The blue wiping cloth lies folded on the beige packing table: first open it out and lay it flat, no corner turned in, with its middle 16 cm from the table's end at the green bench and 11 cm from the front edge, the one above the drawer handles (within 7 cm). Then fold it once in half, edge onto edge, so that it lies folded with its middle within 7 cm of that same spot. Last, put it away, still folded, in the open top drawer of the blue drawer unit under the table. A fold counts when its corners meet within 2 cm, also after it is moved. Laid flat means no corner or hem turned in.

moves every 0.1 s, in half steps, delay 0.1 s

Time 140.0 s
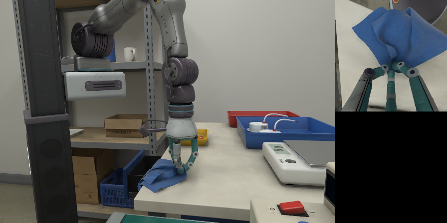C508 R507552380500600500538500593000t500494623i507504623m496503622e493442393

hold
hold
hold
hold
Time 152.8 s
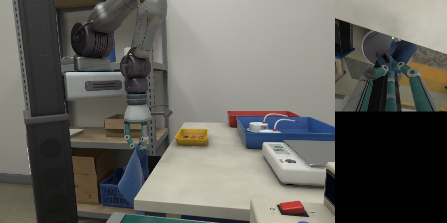C508 R479547407500600500458500409000t500495623i507504623m495503622e492436396

hold
hold
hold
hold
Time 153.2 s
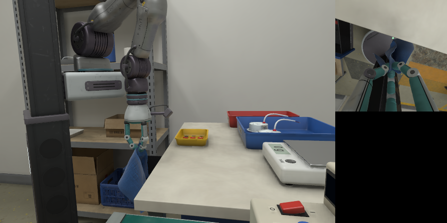C508 R479547407500600500458500409000t500495623i507504623m495503622e492436396

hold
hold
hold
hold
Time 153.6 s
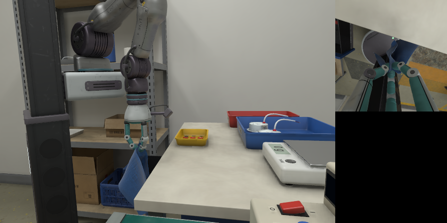C508 R479547407500600500458500409000t500495623i507504623m495503622e492436396

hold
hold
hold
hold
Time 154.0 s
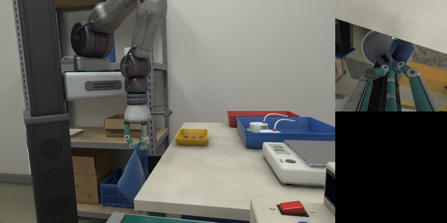C508 R479547407500600500458500409000t500495623i507504623m495503622e492436396

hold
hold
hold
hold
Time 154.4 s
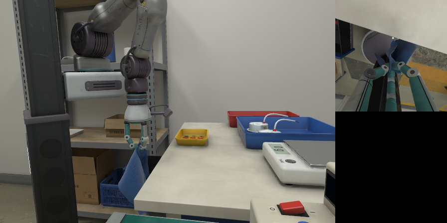C508 R479547407500600500458500409000t500495623i507504623m495503622e492436396

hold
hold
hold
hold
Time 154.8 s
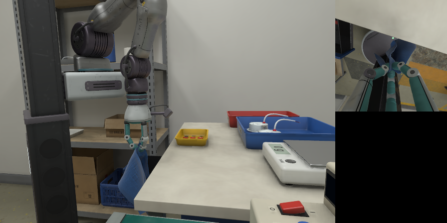C508 R479547407500600500458500409000t500495623i507504623m495503622e492436396

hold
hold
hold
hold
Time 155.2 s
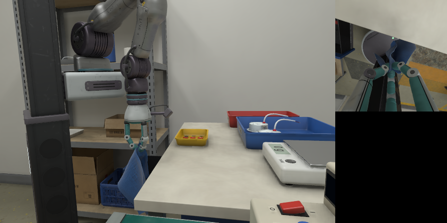C508 R479547407500600500458500409000t500495623i507504623m495503622e492436396

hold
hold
R494480478500492500500
R486458454500484500500
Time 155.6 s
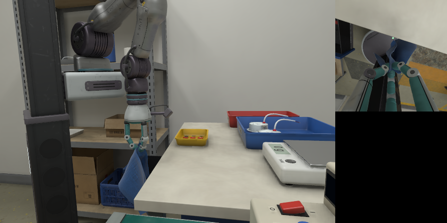C508 R479547407500600500458500409000t500495623i507504623m495503622e490434395

R480438438500476500500
R480428436500472500500
R486416444500466500500
R494406456500462500500
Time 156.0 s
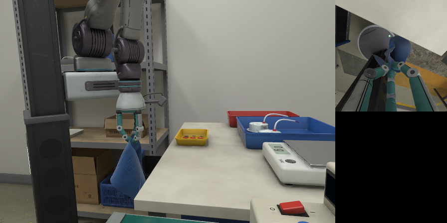C508 R475536396500600500472500404000t500495623i507504623m495503622e478422393

R502400468500460500500
R506398476500458500500
R510396482500456500500
R510398482502452500500
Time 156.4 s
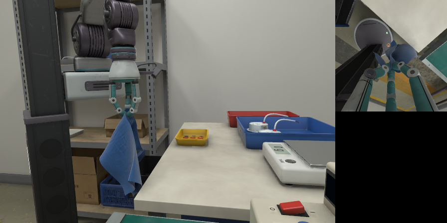C508 R474513388500600500503500400000t500495622i507504623m495503622e461402408

R510414484502446500500
R508436486500440500500
R508462490500436500500
R508482494500436500500
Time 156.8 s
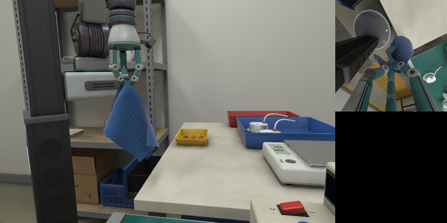C508 R476497385500600500541499409000t500496622i507504623m495503622e455397417

R508494496502436500500
R506496496500436500500
R506498498500436500500
R506498498500436500500
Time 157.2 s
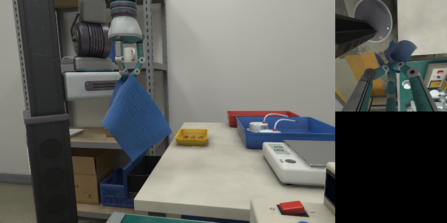C508 R477495384500600500573500431000t500496622i507504623m495503622e455397417

R506498498500436500500
R504496496500436500500
R504496496500436500500
R506498496500436500500
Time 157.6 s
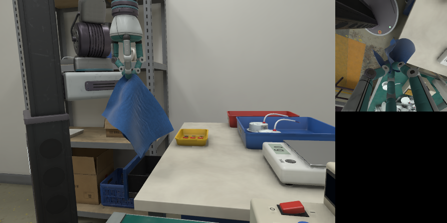C508 R477495383500600500595500470000t500496622i507504623m495503622e456397416

R506498498500436500500
R506498498500436500500
R504496498500436500500
R502498498500436500500
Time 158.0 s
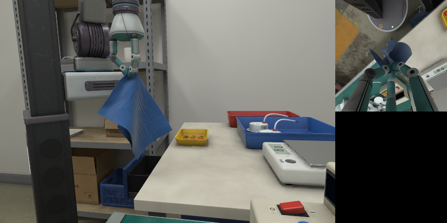C508 R478494382500600500599500515000t500496622i507504623m495503622e456398416

R500500498500438500500
R494502500500438500500m533481463
R486504502500436500500
R480506504500436500500
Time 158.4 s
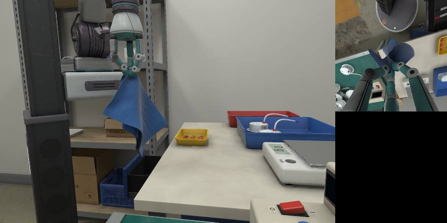C508 R478494382500600500583500556000t500496622i507504623m495503622e456398416

R476510506500436500500
R470512508500436500500
R468512508500436500500
R468516508500436500500
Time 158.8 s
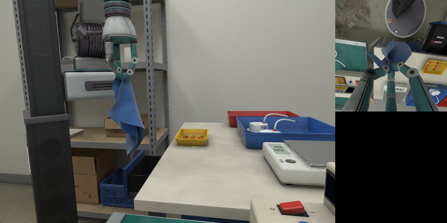C508 R472496383500600500550500586000t500496622i506504623m495503622e454397416

R472534508500440500500
R474554508500448500500
R484564504500468500500
R496560502
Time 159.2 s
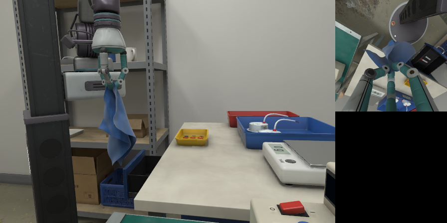C508 R466503384500600500511500599000t500497622i506504623m495503622e453398412

R502538502
hold
hold
hold
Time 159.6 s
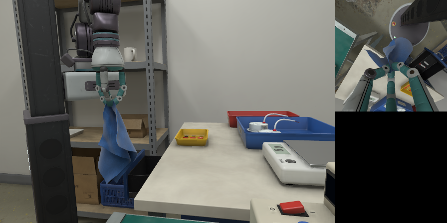C508 R465511384500600500506500600000t500497622i506504623m495503622e456402405

hold
R502500500
hold
R504500500
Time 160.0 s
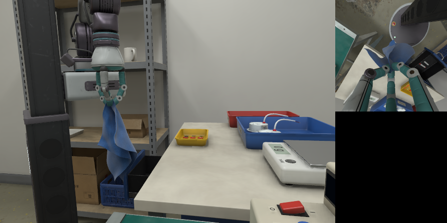C508 R465511384500600500506500600000t500497622i506504623m495503622e456402406

hold
R502500502
hold
hold
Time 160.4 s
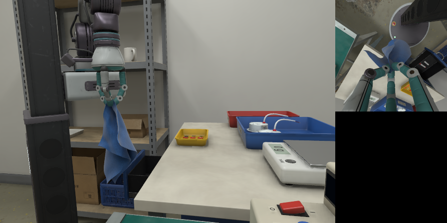C508 R466511384500600500506500600000t500497622i506504623m495503622e456402405

hold
hold
hold
hold
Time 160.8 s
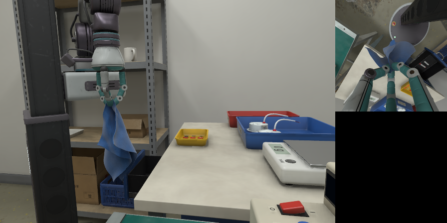C508 R466511384500600500506500600000t500497622i506504623m495503622e456402405

hold
hold
R506526502500488500500
R512556502500478500500
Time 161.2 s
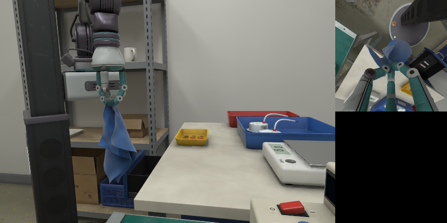C508 R466511384500600500506500600000t500497622i506504623m495503622e456402405

R520582500500470500500
R528592500500470500500
R536592500500474500500
R540586500498480500500
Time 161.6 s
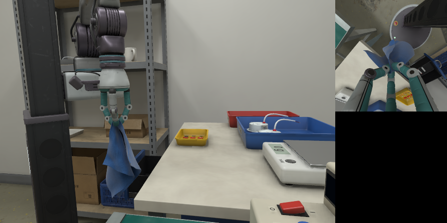C508 R470528384500600501486499599000t500497622i506504623m495503622e468417391

R544576498498484500500
R546568498498490500500
R548556498498494500500t500526478
R550542498498496500500
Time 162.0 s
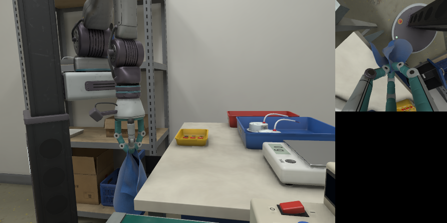C508 R478542384500600501476499597000t500497622i506504623m495503622e476428386

R552530496
R550522496
R550516496
R550512496
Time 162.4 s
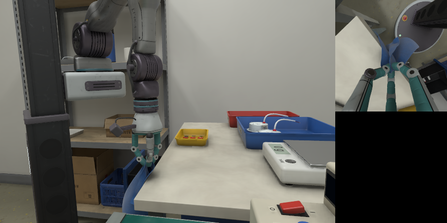C508 R489550382500600500475500597000t500497622i506504623m495503622e485437388

R552508496
R552506496
R550504496
R544504498
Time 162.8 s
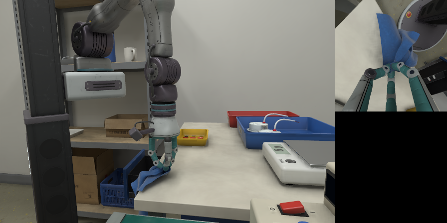C508 R499552381500600500475500597000t500497622i506504623m495503622e489439391

R528500498
hold
hold
hold
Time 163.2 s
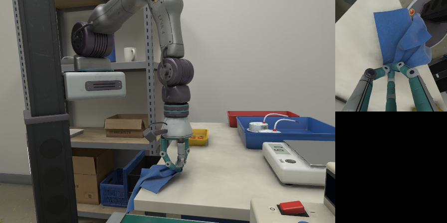C508 R505552381500600500475500597000t500497622i506504623m495503622e492441392

hold
hold
R498500500
hold
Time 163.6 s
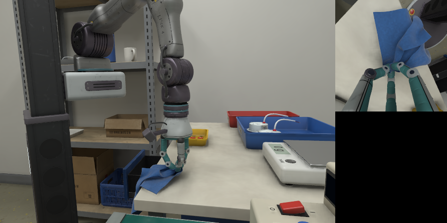C508 R505552381500600500475500597000t500497622i506504623m495503622e492441392

hold
R500500502
hold
hold
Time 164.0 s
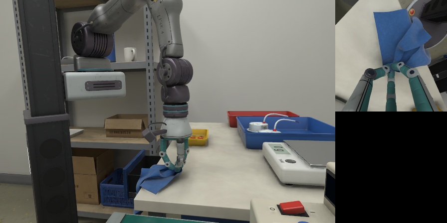C508 R504552380500600500475500597000t500497622i506504623m495503622e492441392

hold
hold
hold
hold
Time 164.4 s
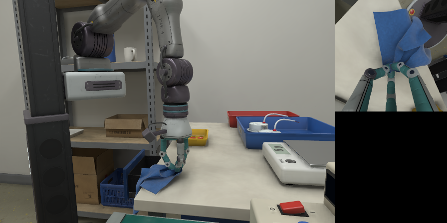C508 R504552381500600500475500597000t500497622i506504623m495503622e492441392

hold
hold
hold
hold
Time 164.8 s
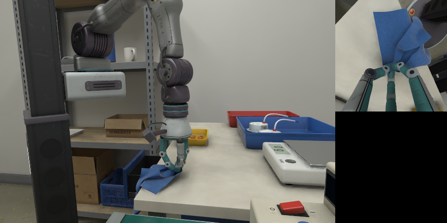C508 R504552381500600500475500597000t500497622i506504623m495503622e492441392

hold
hold
hold
R512500500500508500500
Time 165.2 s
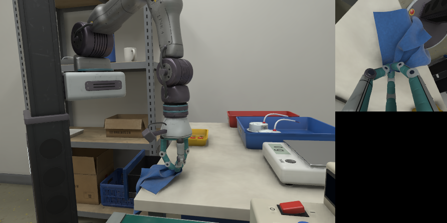C508 R504552381500600500475500597000t500497622i506504623m495503622e492441392

R524500500500518500500
R538500500500526500500
R544500502500532500500
R550500506500534500500
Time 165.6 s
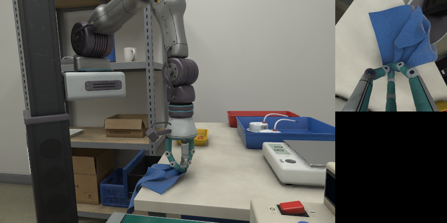C508 R509552380500600500485500599000t500497622i506504623m495503622e493442394

R552500512500534500500
R550500520500530500500
R546500526500526500500
R542498528500522500500
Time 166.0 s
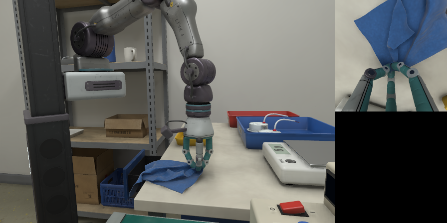C508 R519552382500600500508500600000t500497621i506504623m495503623e498445398

R534498524500518498500
R520500514500510498500
R508500506500504498500
hold
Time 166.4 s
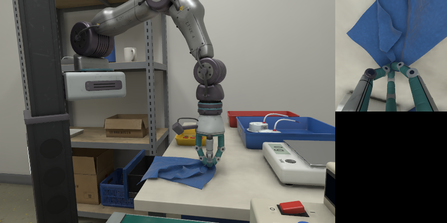C508 R526552387500600500521500598000t500498621i506504623m494503623e501446402

hold
R498500500500500500500
R496496500
R478480500500502500500
R458462498500506500500
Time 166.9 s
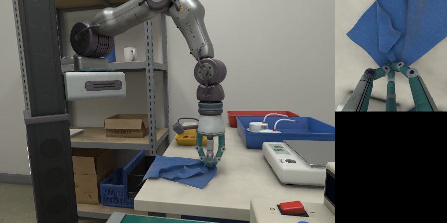C508 R526552387500600500521500598000t500498621i506504623m494503623e501446402

R440448498500508500500
R432440498500508500500
R428440498500510500500
R426442498500512502500
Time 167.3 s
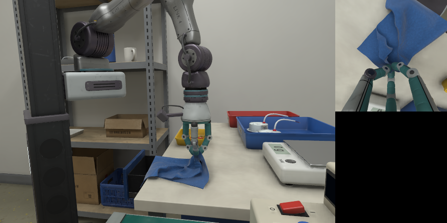C508 R515543386500600500526500597000t500498621i506504623m494503623e495434401

R424446498502512502500
R422450498502514502500
R418456498500516500500
R418460498500518500500
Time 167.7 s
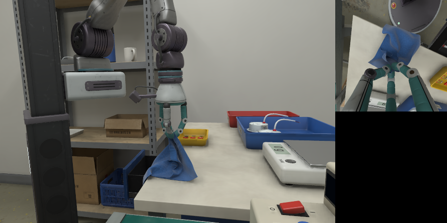C508 R500531386500600500534500594000t500498621i506504623m494503623e484421400

R416462498500520500500
R416464498502520502500
R414472500502518502500
R416486502502516500500
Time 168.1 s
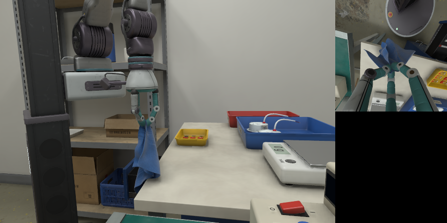C508 R482524386500600500546500589000t500498621i506504623m494503623e472412399

R434512504500512500500
R458530506
R482526506
hold
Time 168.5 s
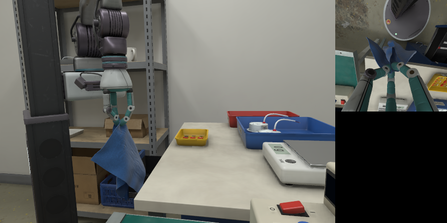C508 R468526386500600500553500585000t500498621i506504623m494503623e464413394

R502502502
hold
hold
hold
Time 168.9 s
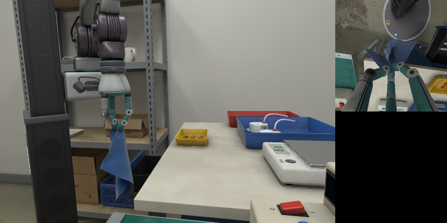C508 R468526387500600500553500585000t500498621i506504623m494503623e464413394

hold
hold
hold
hold
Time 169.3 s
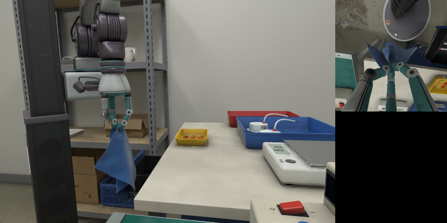C508 R468526387500600500553500585000t500498621i506504623m494503623e464413394

hold
R514524498500510500500
R528548496500518500500
R538564496500524500500
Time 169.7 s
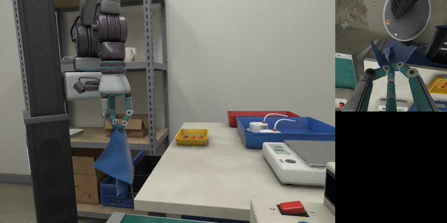C508 R469528386500600500555500583000t500498621i506504623m494503623e465414393

R544568494500526500500
R546566494500524500500
R548558496498520500500
R550546496498514500500
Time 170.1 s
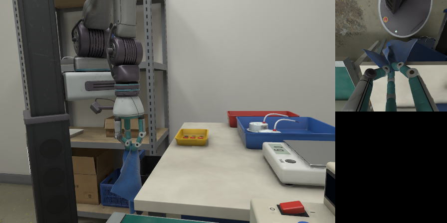C508 R477541385500600501568500573000t500498621i506504623m494503623e476427387

R552536496498508500500
R552526496
R554518496500502500500
R556512496
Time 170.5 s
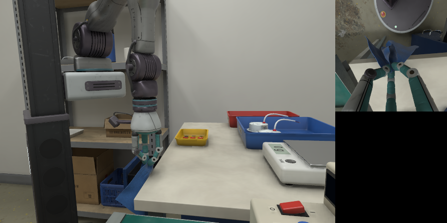C508 R489550384500600500573500568000t500498621i506504623m494503623e486437389

R558510494
R558506494
R558504494498498498500
R560502494498494498500
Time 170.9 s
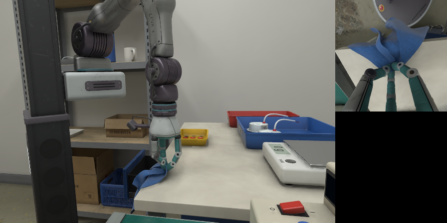C508 R499551382499600501574500568000t500498621i506504623m494503623e490439391

R560502494500490498500
R560502494500486500500
R558502494500484500500
R556500494500482498500
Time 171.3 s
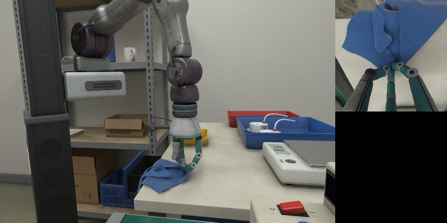C508 R511552381500600500569500572000t500498621i506504623m494503623e495442395

R548500496500482500500
R530498498
hold
hold
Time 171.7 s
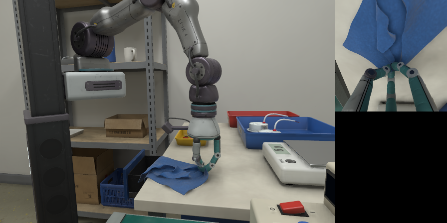C508 R521552379499600501561500579000t500498621i506504623m494503623e498446397

hold
hold
hold
hold
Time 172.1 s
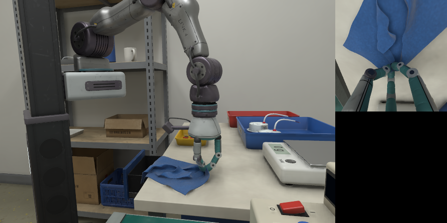C508 R521552379499600500561500579000t500498621i506504623m494503623e498446397

hold
hold
hold
hold
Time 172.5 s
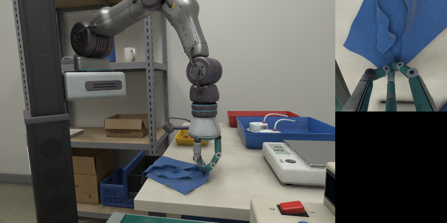C508 R521552379500600500561500579000t500498621i506504623m494503623e498446397

hold
hold
hold
hold
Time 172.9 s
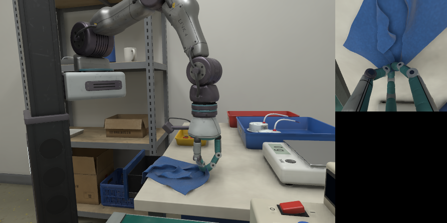C508 R521552379500600500561500579000t500498621i506504623m494503623e498446397

hold
hold
hold
hold
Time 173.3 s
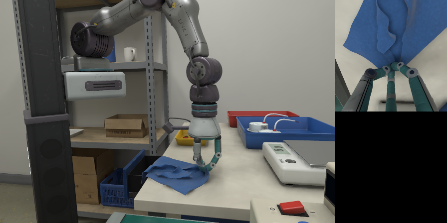C508 R521552379500600500561500579000t500498621i506504623m494503623e498446397

Rt500520484i471483471m529483471
Rt500503495i487493489m512493489
Rt500486501i506504499m493504499
Rt500481503i512507501m488507501
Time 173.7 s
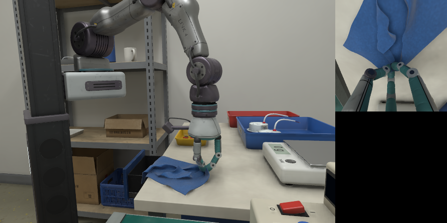C508 R521552379500600500561500579000t500498621i506504623m494503623e498446397

Rt500480503i513507501m487508501
Rt500489502
Rt500497500i504502500m496502500
Rt500502500
